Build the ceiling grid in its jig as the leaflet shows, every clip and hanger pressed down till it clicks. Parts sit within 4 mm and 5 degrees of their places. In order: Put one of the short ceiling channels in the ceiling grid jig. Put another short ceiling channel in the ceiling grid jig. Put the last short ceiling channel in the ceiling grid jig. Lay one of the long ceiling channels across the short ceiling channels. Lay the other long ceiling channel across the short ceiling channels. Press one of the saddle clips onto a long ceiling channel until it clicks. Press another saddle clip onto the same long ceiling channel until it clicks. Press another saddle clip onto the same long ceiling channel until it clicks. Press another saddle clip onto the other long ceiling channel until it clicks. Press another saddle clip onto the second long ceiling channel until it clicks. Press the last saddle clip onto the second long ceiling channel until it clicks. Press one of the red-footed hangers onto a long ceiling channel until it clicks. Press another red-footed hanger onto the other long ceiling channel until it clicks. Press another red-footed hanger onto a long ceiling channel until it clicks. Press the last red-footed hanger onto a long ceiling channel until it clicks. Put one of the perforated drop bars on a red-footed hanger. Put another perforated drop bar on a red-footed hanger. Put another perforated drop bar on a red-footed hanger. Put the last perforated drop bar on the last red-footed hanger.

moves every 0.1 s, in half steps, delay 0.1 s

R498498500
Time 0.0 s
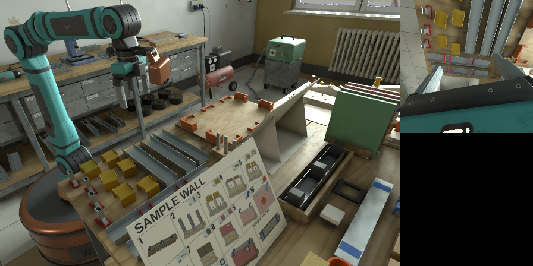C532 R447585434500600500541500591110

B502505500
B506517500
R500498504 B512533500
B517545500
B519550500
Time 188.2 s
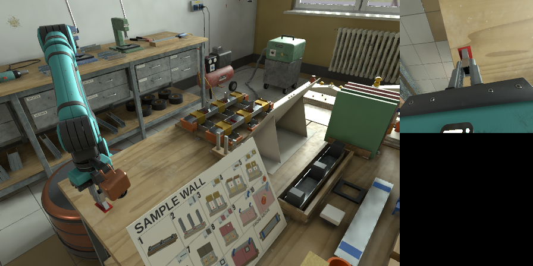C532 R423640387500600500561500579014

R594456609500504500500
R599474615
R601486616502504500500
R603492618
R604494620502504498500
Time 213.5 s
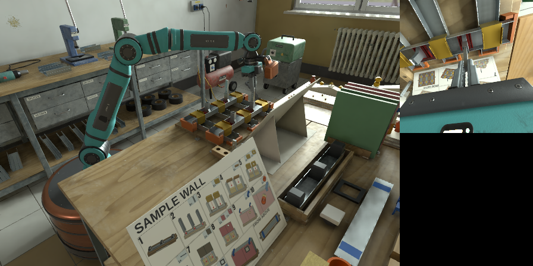C532 R565626541512598487570500571007

R498498498498500500512
hold
hold
hold
R498492500
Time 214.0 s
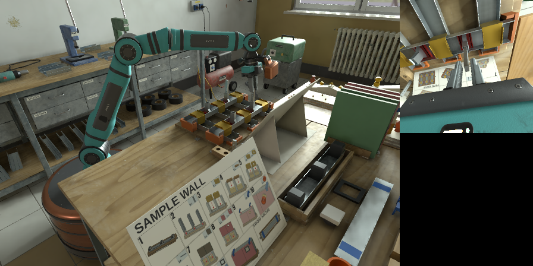C532 R565626541512598487570501571019

R498480500
R498462498
R493440491502498500500
R489424475500494500509
R477424446500484502500
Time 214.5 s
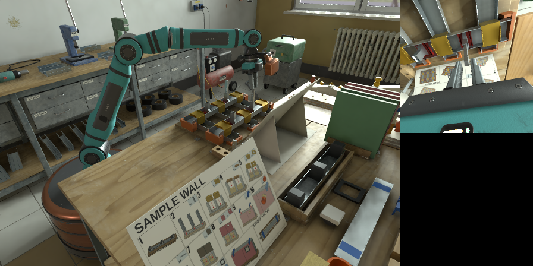C532 R565619540512598487570501571028

R468434417499474504500
R461452398499462508500
R459468394499456510500
R459480394499450510500
R459488396499450510500
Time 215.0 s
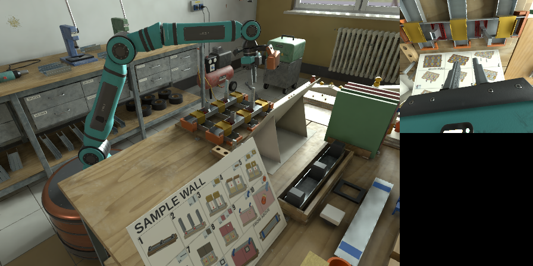C532 R559610524511599489554504584028

R459492396499448508500
R459494396499450508500
R459496396499450508500
R457496398499450508500
R459498396499448508500
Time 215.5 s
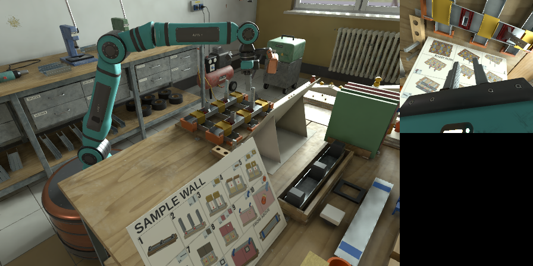C532 R551609503508599492519506598028

R459498396501448508500
R459496396501448508500
R459496396501450508500
R459498396501450506500
R459502396501450506500
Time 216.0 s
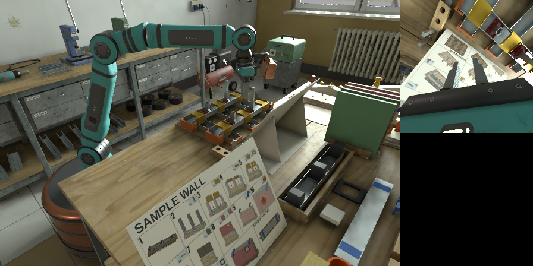C532 R543609483505600495484506599028

R459508398503448506500
R459514398503448506500
R462524402503448506500
R462536406503450506500
R465554414503450506500
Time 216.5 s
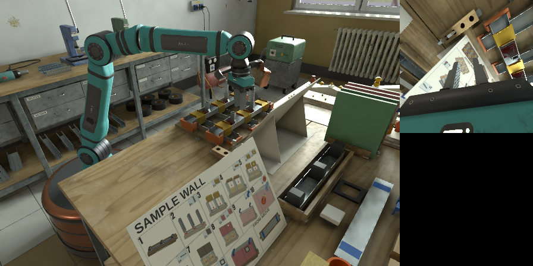C532 R536613464502600498451503587028

R468572421503450506500
R474590437502456504500
R480600456502466504500
R487592473500480502500
R493574489
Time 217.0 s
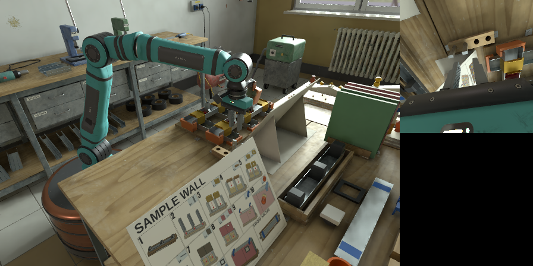C532 R531630452500600500429500571028

R496544497500496500500
hold
hold
hold
R498498500
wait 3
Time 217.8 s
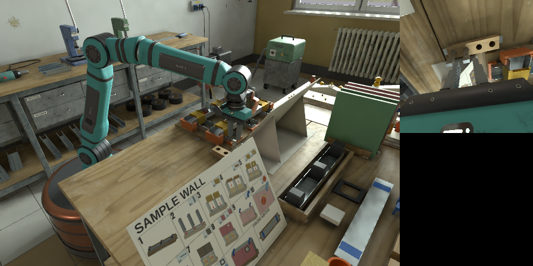C532 R531636451500600500428500570028

hold
R500498502
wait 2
R498508502
R498520502
R498536502
R498548500
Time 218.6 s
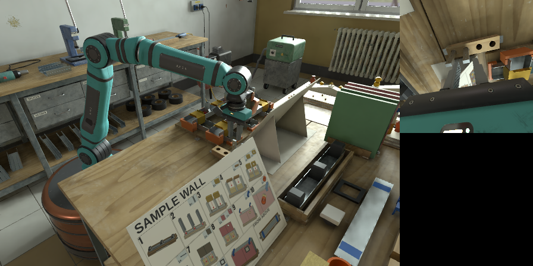C532 R531638451500600500428500570028

R498550500
R498542500
R498526500
hold
hold
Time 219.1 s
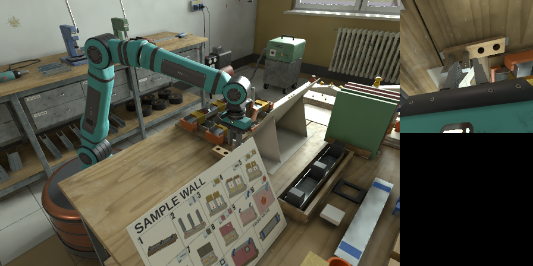C532 R531646451500600500428499570028

R498498500498502500472
hold
hold
R498498500500500498500
R498494500
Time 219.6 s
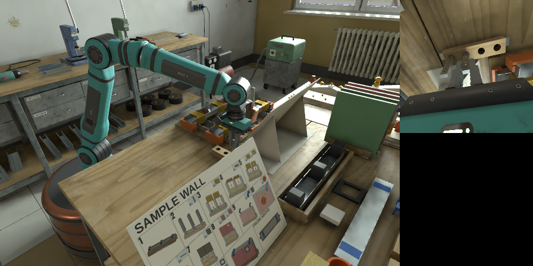C532 R531646451499600500429500570014

R498482500
R498464500
R498438500
R497418504
R491412525
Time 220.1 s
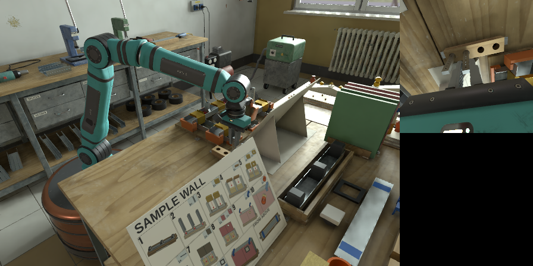C532 R531641451500600500429501570014

R484416552
R476430586
R469440611
R463448625
R460456634
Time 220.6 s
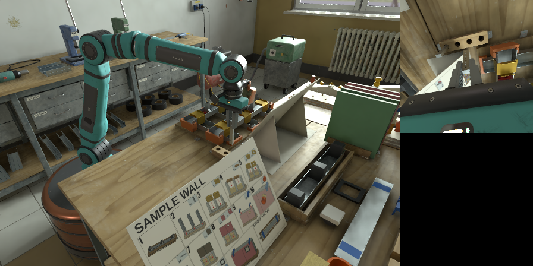C532 R528627464500600499429501570014

R459460638
R459464638
R459468640502500502500
R459470638
R459472640
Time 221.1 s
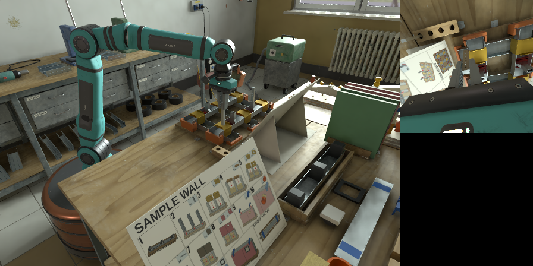C532 R520620491500600499429501570014

R459470638
R459472640
R459472640
R459474640
R459478638
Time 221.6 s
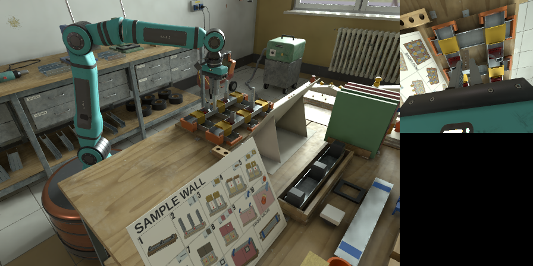C532 R513615518500600499429500570014

R461484628
R465492611
R474504580
R482514551
R491516525
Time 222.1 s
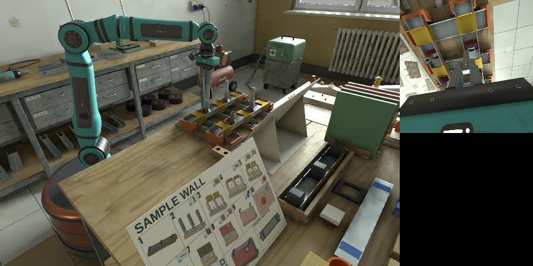C532 R507613540500600499429500570014

hold
hold
hold
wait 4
R496498497
hold
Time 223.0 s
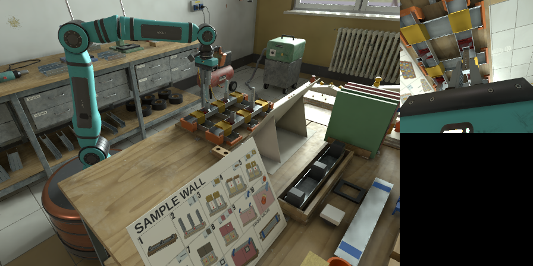C532 R507615542500600500429500570014

hold
R498496498
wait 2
R498510500
R498526500500498500500
R498538500
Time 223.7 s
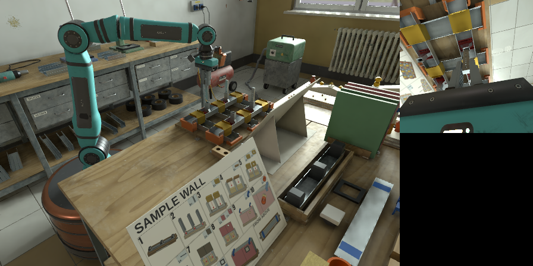C532 R507616542500600500429500570014

R498542498
R498542498
R498540498
R498538498
R496536500
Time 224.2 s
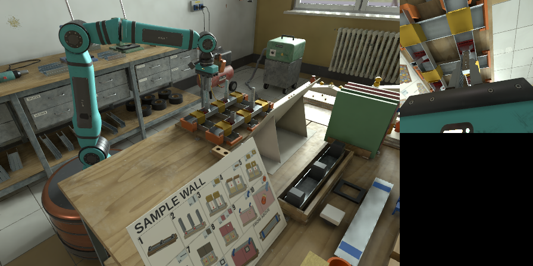C532 R507626542499600500428500569014

R496524499
hold
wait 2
R498498500
hold
hold
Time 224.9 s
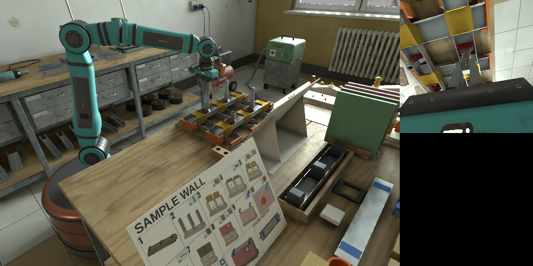C532 R507629542499600500428500569014

hold
R498498498500500500512
hold
hold
hold
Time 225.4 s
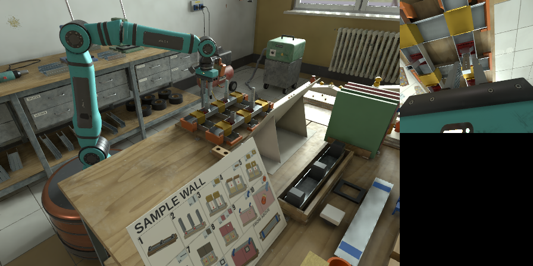C532 R507629542499600500428500569026

R498488500
R498472500
R498452498
R497434494
R501434476502506498503
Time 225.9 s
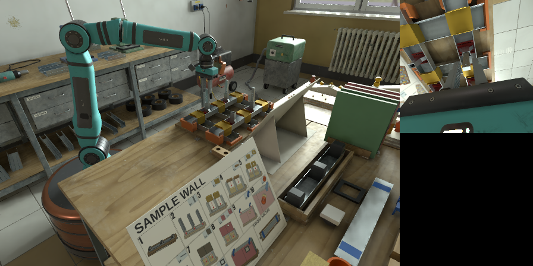C532 R507624542499600500428500569026

R504450451502514498500
R508472431502526498500
R508490420504538498500
R509498426504546498503
R508500433504550498503
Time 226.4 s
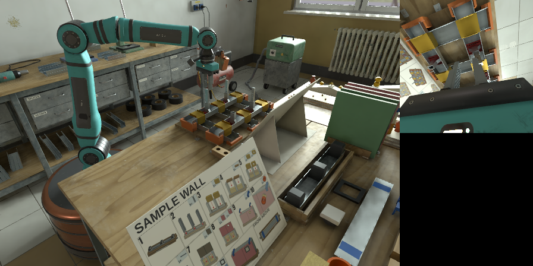C532 R508618531501600502441499581029

R507502441504552498500
R507502445504552498500
R506504447506552497500
R506504447506552497500
R506504447506552497500
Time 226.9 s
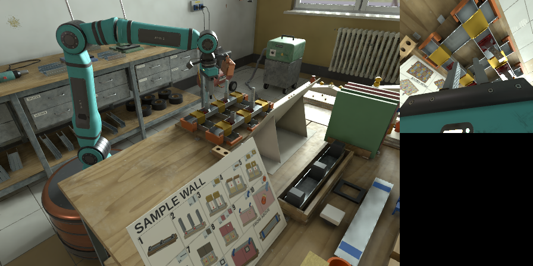C532 R510619520503600505472497596029

R506504447506552497500
R506504447506552499500
R506504449506552499500
R508504449506552499500
R508504449506552499500
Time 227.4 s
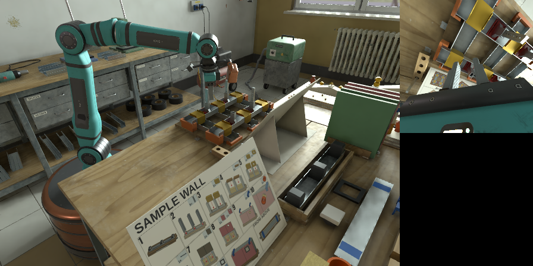C532 R511620510506600507507492599029

R506504447508552499500
R506504447508552499500
R506504447508552499500
R508504449508552501500
R508504449508550501500
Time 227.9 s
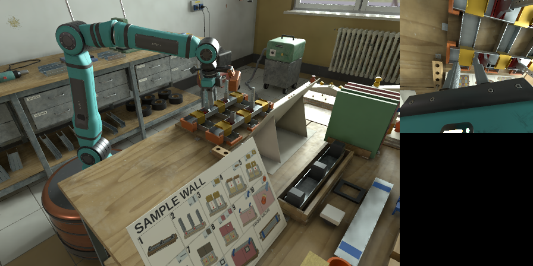C532 R513622500509599510541487590029

R510504448508550501500
R510504448508550501500
R510504448510552503500
R510506448510552503500
R510506448510552503500
